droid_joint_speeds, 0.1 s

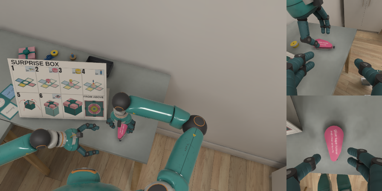R joints 74 54 -55 115 -98 98 -1, 411 -150 66, -1 0 -100, -28 -96 0, 55, tips 0 -37 145, 12 35 147, -12 36 147. L joints 50 46 -43 133 -115 58 -105, 350 -32 99, 14 -78 -61, -98 -1 -21, 85, tips 0 52 146, 12 -50 147, -12 -50 147. Torso joints 467. Base. Camera -40 -117 1077, 52 -13 -85, -13 -99 8

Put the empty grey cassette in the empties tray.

[-0.15, -0.05, -0.11, -0.04, -0.21, -0.14, -0.05, 0.56, 0.000, 0.000, 0.000, 0.000, 0.000, 0.000, 0.000, 0.000, 0.000, 0.00, 0.00, 0.00, 0.00, 0.00, 0.00, 0.00, 0.33, 0.000, 0.000, 0.000, 0.000, 0.000, 0.000, 0.000, 0.000, 0.000, 0.000, 0.000, 0.000, 0.00]
